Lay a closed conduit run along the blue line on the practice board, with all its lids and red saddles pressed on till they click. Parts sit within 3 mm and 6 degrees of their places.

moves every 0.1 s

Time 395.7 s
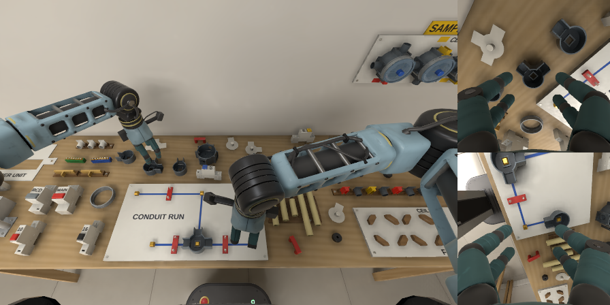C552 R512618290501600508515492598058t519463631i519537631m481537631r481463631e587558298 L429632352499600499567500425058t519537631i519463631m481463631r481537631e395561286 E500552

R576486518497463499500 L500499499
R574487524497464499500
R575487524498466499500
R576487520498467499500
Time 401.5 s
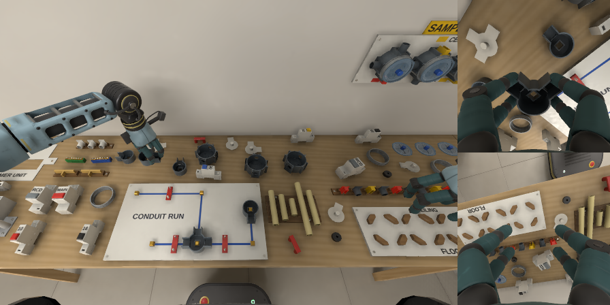C552 R608601294500600500402500520058t519463631i519537631m481537631r481463631e624552219 L434628349500600501575500434040t518528630i519472630m481470631r481530631e393561285 E500552

L517486487499457499500e499493500
L515492487499450499500
L515494487500447500500
L516496486500445500500
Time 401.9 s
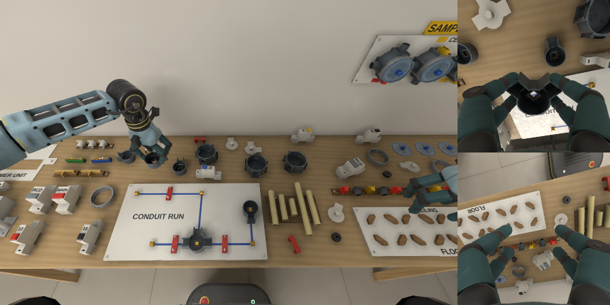C552 R608601294500600500402500520058t519463631i519537631m481537631r481463631e624552219 L439626345500600501599500485040t518528630i519472630m481470631r481530631e392559285 E500552

L519497485500445500500
L521498483500445499500
L523499482500445500500
L524499480499445500500
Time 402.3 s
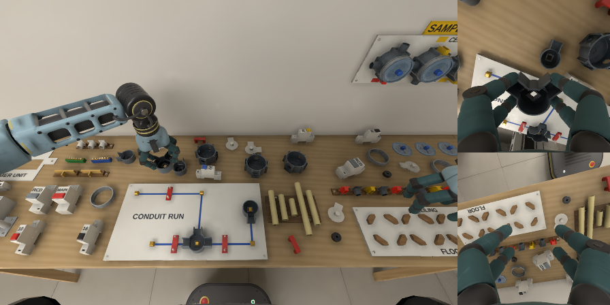C552 R608601294500600500402500520058t519463631i519537631m481537631r481463631e624552219 L447625340500600501588500547040t518528630i519472630m481470631r481530631e393560285 E500552

L525499480499445500500
L525499480500444499500
L525500480500444499500e506502505
L523501481500445499500
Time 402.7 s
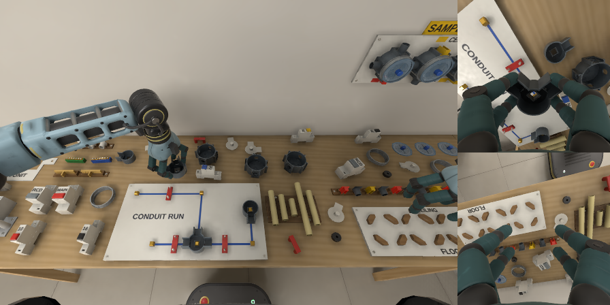C552 R608601294500600500402500520058t519463631i519537631m481537631r481463631e624552219 L455625333500600501542500591040t518528630i519472630m481470631r481530631e395562286 E500552

L521501482499445500500
L519501484499445500500
L517502486500445500500
L515503488500445499500
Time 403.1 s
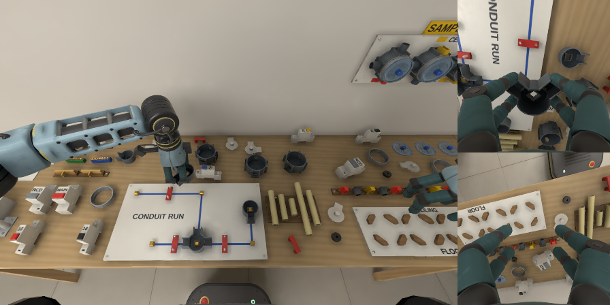C552 R608601294500600500402500520058t519463631i519537631m481537631r481463631e624552219 L462626328499600500480500598040t518528630i519472630m481470631r481530631e397563288 E500552

L513503489500445499500
R499499499 L515507487500451499500
L520514483500463500500
L521523482500478500500
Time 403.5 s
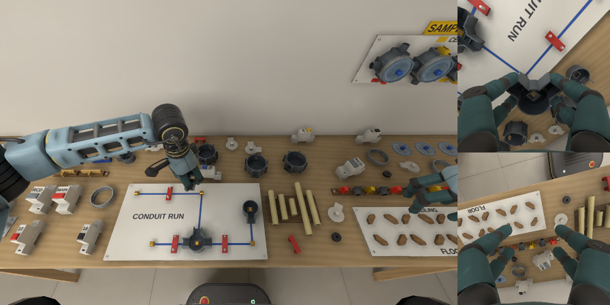C552 R608601294500600500402500520058t519463631i519537631m481537631r481463631e624552219 L468629324500600500434500575040t518528630i519472630m481470631r481530631e399566289 E500552

L518532485499489500500
L512530490
L505520494500499499500
Lt501487497i499522493m499525492r499475492
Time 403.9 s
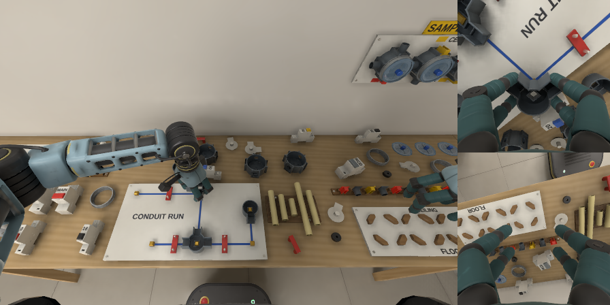C552 R608601294500600500402500520058t519463631i519537631m481537631r481463631e624552219 L472637321499600499429500570040t518528630i519472630m481470631r481530631e403571290 E500552

L499502499i499522493m499525492r499475492
Li499522493m499525492r499475492
Li499522493m499525492r499475492
L500500499i499522493m499525492r499475492
L500504499500499500500i499522493m499525492r499475492
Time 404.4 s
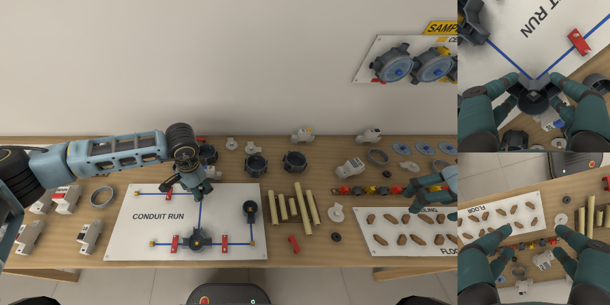C552 R608601294500600500402500520058t519463631i519537631m481537631r481463631e624552219 L472638321500600500429500571040t519528630i519472630m481470631r481530631e403572290 E500552

L499509500500498501500i499522493m499525492r499475492
L499515500i499522493m499525492r499475492e504502502
L499518499i499522493m499525492r499475492
L499517499i499522493m499525492r499475492
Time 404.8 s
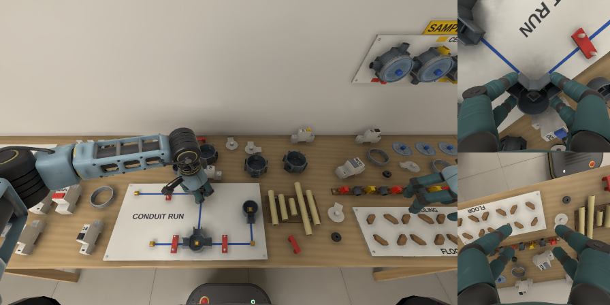C552 R608601294500600500402500520058t519463631i519537631m481537631r481463631e624552219 L472642321499600499428500569040t519528630i519472630m481470631r481530631e404573290 E500552

L499514499i499522493m499525492r499475492
L499512499i499522493m499525492r499475492
L499510499i499522493m499525492r499475492
L499507499i499522493m499525492r499475492
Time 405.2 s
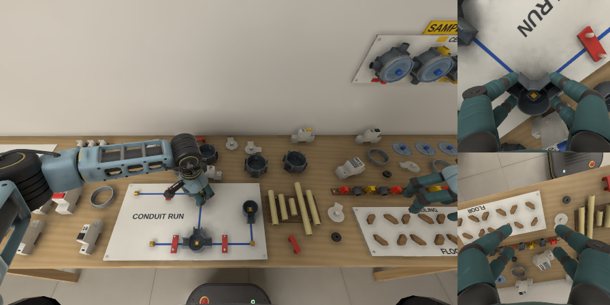C552 R608601294500600500402500520058t519463631i519537631m481537631r481463631e624552219 L472647321499600499428500569040t519528630i519472630m481470631r481530631e405574290 E500552

Li499522493m499525492r499475492
Li499522493m499525492r499475492
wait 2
Lt500494499i499511497m499513497r499487497
L499499499t500499500i500499500m500499500r500499500
Lt500502500i500498500m500498500r500502500
L499498499t500504500i500496500m500496500r500504500
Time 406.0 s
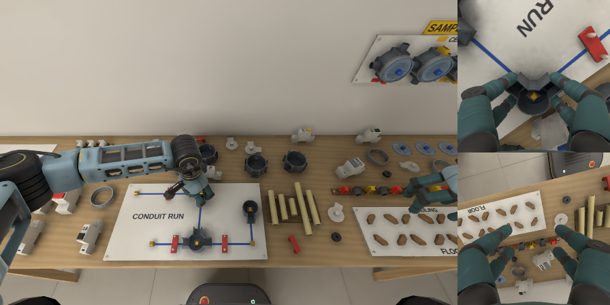C552 R608601294500600500402500520058t519463631i519537631m481537631r481463631e624552219 L472648321499600499428500569043t519530630i519470631m481468631r481532631e405575290 E500552

L499490499t500506500i500494500m500496500r500505500
L499481499t500505500m500496500r500505500
L499472500m500498500r500502500
L498465502
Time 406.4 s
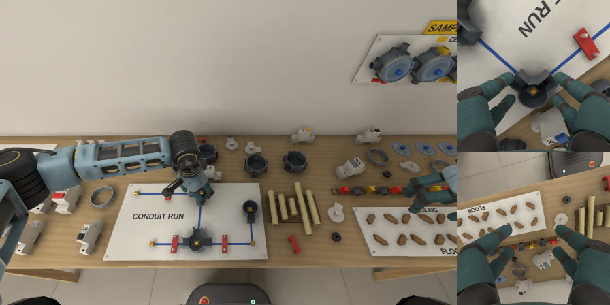C552 R608601294500600500402500520058t519463631i519537631m481537631r481463631e624552219 L472643321499600500428500569054t519535630i519465631m481464631r481536631e404573290 E500552

L493459509t499501500
L487455518500497500500t499501501
L481462525500484500500
L477472531500468499500
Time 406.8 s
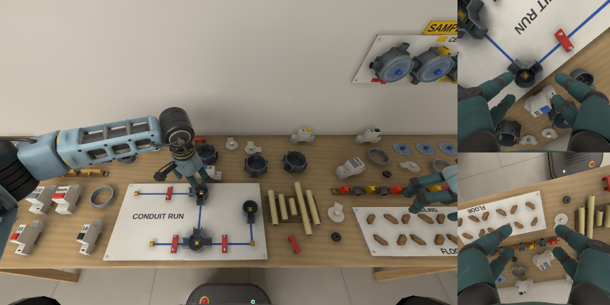C552 R608601294500600500402500520058t519463631i519537631m481537631r481463631e624552219 L469629326499600500425500566056t518536631i519465631m481464631r481536631e402567291 E500552

L472485538500456499500
L468494544501451500500
L468501543501453500500
L472506539501458500500
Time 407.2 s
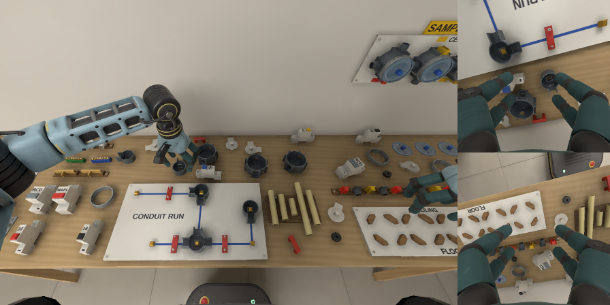C552 R608601294500600500402500520058t519463631i519537631m481537631r481463631e624552219 L459625340500600500402500519056t518537631i519465631m481464631r481536631e401566290 E500552

L477514531501472500500
L482520523501485500500
L489517514
L494510506
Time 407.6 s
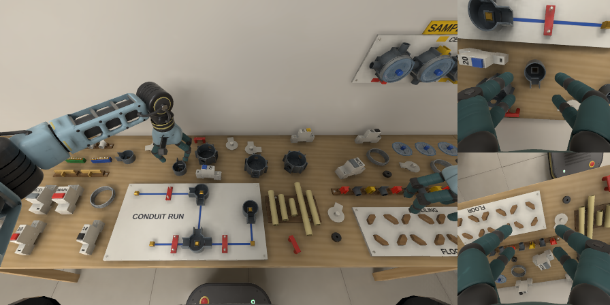C552 R608601294500600500402500520058t519463631i519537631m481537631r481463631e624552219 L453631349500600500400500494056t518536631i519465631m481464631r481536631e403568291 E500552

hold
hold
hold
L500516499i500500501
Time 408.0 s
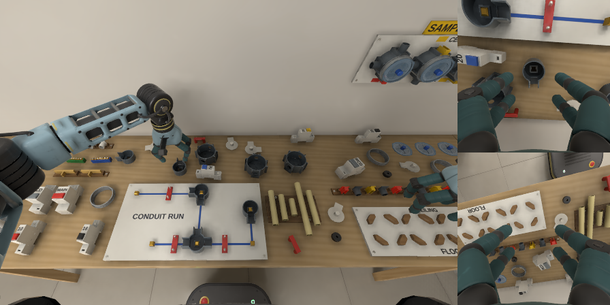C552 R608601294500600500402500520058t519463631i519537631m481537631r481463631e624552219 L452632350500600500400500494056t518536631i519465631m481464631r481536631e403568291 E500552

L500531499t500495500i500507500m500507500r500492500
L500542499t500497500i500502500m500502500r500497500
L499542499500499501500t500493499i500510499m500510499r500490499
L499536499t500500499i500499500m500499500r500501500
